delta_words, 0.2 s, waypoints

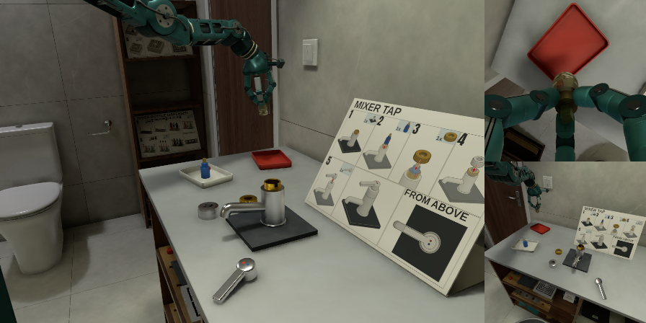R 57 180 1208, 12 98 12, -90 16 -40, 15, tips 0 -15 152, 14 8 151, -14 8 151. Camera 1229, -1 31 95, 100 4 0

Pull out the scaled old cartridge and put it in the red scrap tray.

R down 1 tipaway 0 close 15t500513493i484490491m517490490
